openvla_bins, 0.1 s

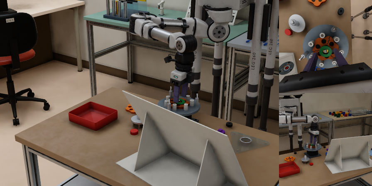R 162 15 1677, -6 89 45, 56 -34 75, 53. Base. Camera 1591, -1 -92 -40

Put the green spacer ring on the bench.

128 131 129 128 128 128 123 128 128 128
